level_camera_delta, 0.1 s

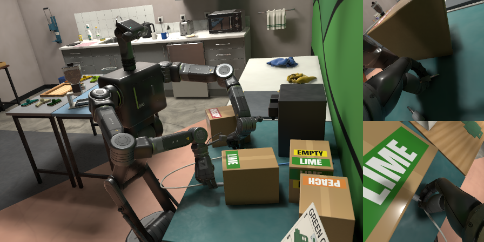R 32 801 1084, 19 94 28, -6 30 -95, 4, tips 14 36 125, 23 59 125, 7 51 126, -10 42 56, -22 42 51. L 188 837 1400, 10 99 7, 54 1 -84, 12, tips 15 -34 124, 24 -61 125, 6 -60 125, -10 -43 56, -22 -42 51. Base. Camera 857, -5 42 91, 99 13 0

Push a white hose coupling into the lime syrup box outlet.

R507499501500499498496t503522492i500494498m498491495r499501499l500500500 L501501500500500500488t502479492i498510497m499510495r500500500l501501500 B500500500
